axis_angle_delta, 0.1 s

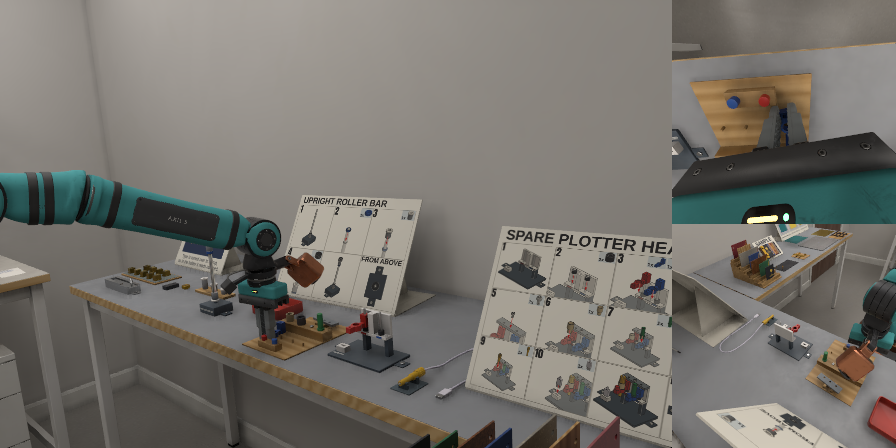R 709 74 20, 0 0 -100, -44 90 0, 11. Camera 286 -1141 491, 45 88 -18, 88 -46 -8

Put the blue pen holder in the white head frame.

position: 0.1 0.0 4.1; rotation: 0.09 -0.99 -0.07 0.1; gripper: 0.0
